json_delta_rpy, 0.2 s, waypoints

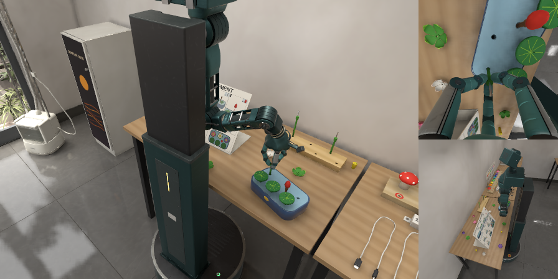R 136 -282 108, -4 1 -100, -85 52 4, 9, tips 0 -11 152, 13 7 152, -11 7 152. Base. Camera -672 -555 845, 64 47 -61, 60 -80 1

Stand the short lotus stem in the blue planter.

{"arm": {"position": {"x": 0.0, "y": 0.0, "z": -2.9}, "grip": 0.00, "thumb": {"thumb_x": 0.0, "thumb_y": 7.2, "thumb_z": -3.4}, "index": {"index_x": -11.3, "index_y": -6.6, "index_z": -6.3}, "middle": {"middle_x": 11.0, "middle_y": -5.0, "middle_z": -6.3}}}
